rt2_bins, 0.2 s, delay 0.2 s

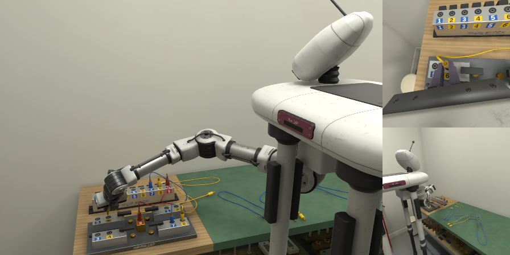R 613 623 102, 63 18 -76, 27 -96 0, 13. Base. Camera -588 589 774, 93 -24 -29, -26 -96 -2

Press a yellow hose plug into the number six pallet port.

0 128 128 125 128 128 128 255 128 128 128
